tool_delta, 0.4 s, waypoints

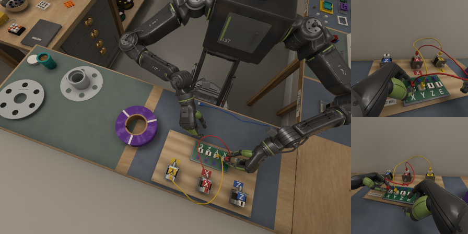R 154 628 174, 65 70 -30, -37 -5 -93, 13, tips 15 27 124, 15 67 125, 6 43 74, -10 40 66, -21 39 60. L 264 657 63, -68 71 17, 25 1 97, 2, tips 13 -35 125, 15 -60 127, 7 -45 63, -10 -43 56, -22 -41 51. Base. Camera 717, 6 94 34, 100 -7 0

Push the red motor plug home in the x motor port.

R500500500499501500499t500501500i500500500m500500500r500501499l500500500 L497500504500500500498t502489497i501512496m500500500r500500500l500500500 B500500500
